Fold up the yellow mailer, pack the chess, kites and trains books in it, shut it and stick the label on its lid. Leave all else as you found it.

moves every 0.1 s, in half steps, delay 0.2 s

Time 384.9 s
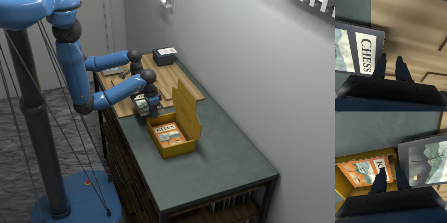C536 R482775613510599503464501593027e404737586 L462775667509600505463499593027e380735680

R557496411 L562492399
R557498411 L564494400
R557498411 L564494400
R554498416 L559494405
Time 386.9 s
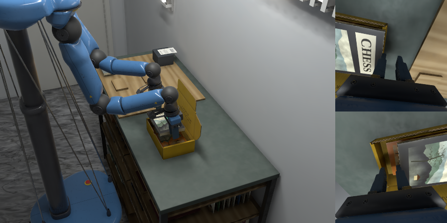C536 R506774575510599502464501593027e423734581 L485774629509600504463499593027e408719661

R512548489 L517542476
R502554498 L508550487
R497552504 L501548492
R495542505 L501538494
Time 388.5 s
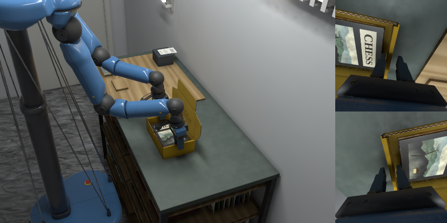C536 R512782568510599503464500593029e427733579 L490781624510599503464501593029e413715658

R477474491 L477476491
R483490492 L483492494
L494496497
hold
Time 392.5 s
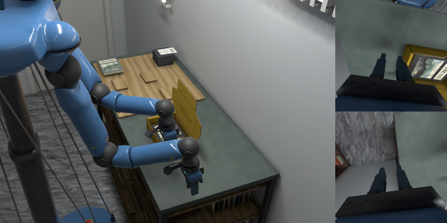C536 R522772493511599505461499592029e439734500 L500771550511599503467501594029e423720581

R478480618505484495500 L475482624501514494500
R481482612505484495500 L478484618501514494500
R483484609507486495500 L478484614503514494500
R483484611507486495500 L478484614503514492500
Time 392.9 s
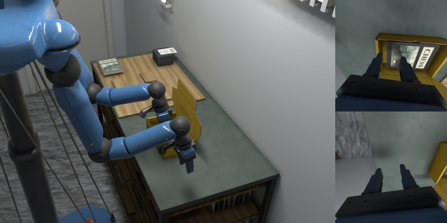C536 R517767520515599508451500587046e434735506 L495767578517599501477503597046e412729594

R481482612505486495500 L478484618501514492500
R480480614505484495500 L478484620501514494500
R485476611507476491500 L478482620503518494500
R494468600510464487500 L482476617503524490500
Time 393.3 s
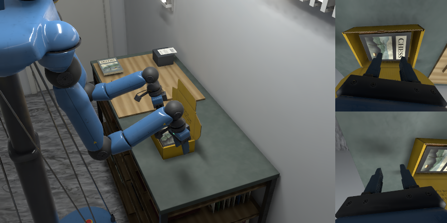C536 R513764545518598513442499581046e433735511 L490764604522597500488503599046e403733604

R515456556512446484500 L495464598504546482500
R533448511515430478500 L508450574506568473500
R542446488517422476500 L517442555506580469500
R543448482515422476500 L520442545508582469500
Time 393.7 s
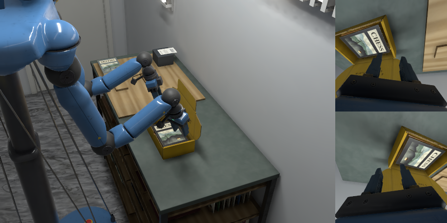C536 R515754562521593530414503551046e437734515 L488755629535593491524500597046e399734612

R544454486515422476500 L525450542508582471500
R549464495513422476500 L533460541508582471500
R559484512511426477500 L551482537508580473500
R562502522509434481500 L560502530507572477500
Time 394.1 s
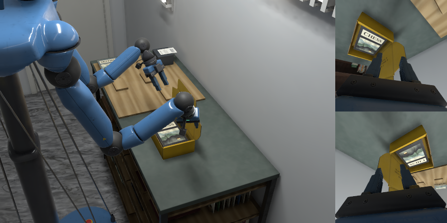C536 R524745559514586549401516502046e444732513 L493745637544586474570486570046e403732619

R540506516506460489500 L542506518504542486500
hold
hold
L493494495
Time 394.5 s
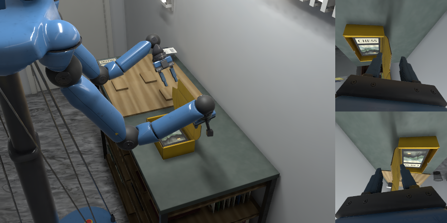C536 R535745562502582558410527465046e459725513 L504745643541581458590473535046e414725629

hold
L500500500500500500500
R504502503
hold
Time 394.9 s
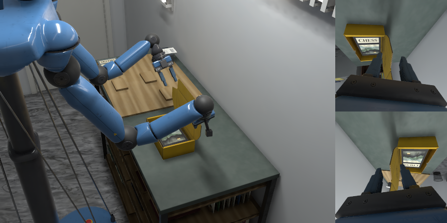C536 R533744561503582558410528466046e459725513 L502744642541581459589473535046e414725629

R502502502
R498500500
hold
hold
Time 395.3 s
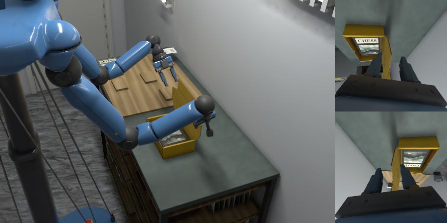C536 R534745562503582558410527466046e459725513 L503745643541581458590473535046e414725629

R494518511 L504518488
R489536521500500500470 L505538476500500500470
R477538517 L496540471
R469530508500500500460 L483530474500500500460
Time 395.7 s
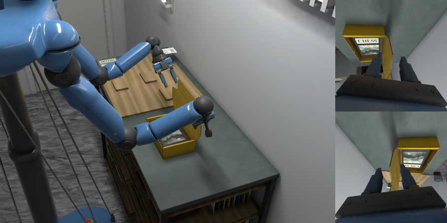C536 R533748563503582558410527466046e458725514 L503747641541581458590473535046e414725628

R470518500500500500460 L479518479500500500460
R474510497500500500460 L478508485500500500469
R482506496502502500469 L483506490500498500500
R488504496502508500500 L489506492498492500500
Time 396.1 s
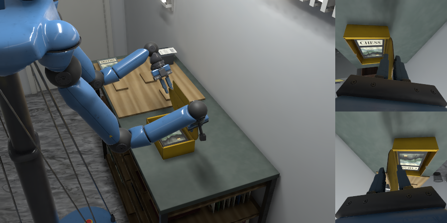C536 R527753565503582558410528466017e451729513 L499753636541581459589473535005e408729623

R488504496506520503500 L491506493494480497500
R484506496510532503500 L487508492490468497500
R478508497514550504500 L484510486486450496500
R474508498517568506500 L480510481483432494500
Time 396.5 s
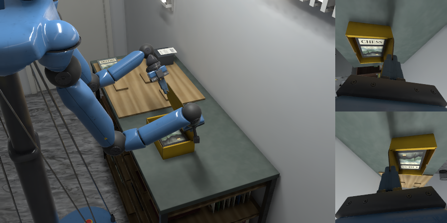C536 R524754564509580559407527477002e446731512 L497754635547580461585473546002e404731621

R473508504519574509500 L483510477481426493500
R475508507519574509500 L487510476478426495500
R476508511519574509500 L491510475478426495500
R478508515519574509500 L494508473480426495500
